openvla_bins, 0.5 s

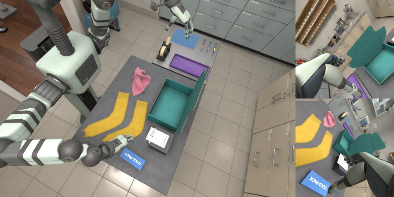R -119 219 697, 10 53 84, 67 -66 34, 81, tips 13 -7 104, 18 86 105, 3 86 105, -10 86 102. L 131 -293 661, -5 44 90, -90 -41 15, 81, tips 13 10 103, 18 -89 104, 3 -89 105, -11 -90 102. Base. Camera 929, 5 -44 -89

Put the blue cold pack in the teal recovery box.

146 183 178 125 114 99 253 128 128 128 128 128 128 128 128 128 128 128 128 128 128 128 128 128 128 255 128 128 128 128 128 128 128 128 128 128 128 128 128 128 128
